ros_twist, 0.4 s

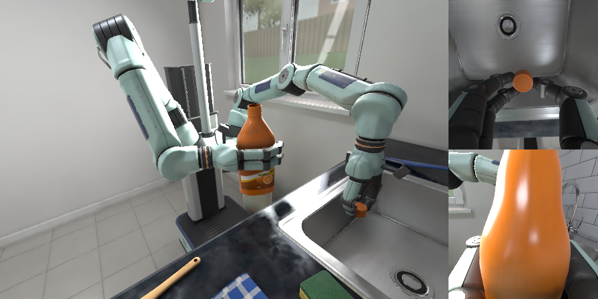R 609 -128 1092, 46 89 0, 89 -46 0, 0, tips 0 -13 173, 15 5 174, -15 6 174. L 773 22 926, 3 0 -100, 0 -100 0, 25, tips 0 27 176, 15 -25 178, -15 -16 177. Camera 947 -510 1328, -77 49 -42, 56 82 -7

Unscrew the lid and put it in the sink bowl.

right_twist: {linear: {x: 0.101, y: -0.144, z: -0.002}, angular: {x: 0.00, y: 0.00, z: 0.00}}
right_gripper: {position: 0.000}
right_thumb: {thumb_x: 0.000, thumb_y: 0.000, thumb_z: 0.000}
right_index: {index_x: 0.000, index_y: 0.000, index_z: 0.000}
right_middle: {middle_x: 0.000, middle_y: 0.000, middle_z: 0.000}
left_twist: {linear: {x: 0.022, y: 0.005, z: -0.229}, angular: {x: -0.01, y: 0.00, z: -0.01}}
left_gripper: {position: 0.010}
left_thumb: {thumb_x: 0.000, thumb_y: 0.000, thumb_z: 0.000}
left_index: {index_x: 0.000, index_y: 0.000, index_z: 0.000}
left_middle: {middle_x: 0.000, middle_y: 0.000, middle_z: 0.000}
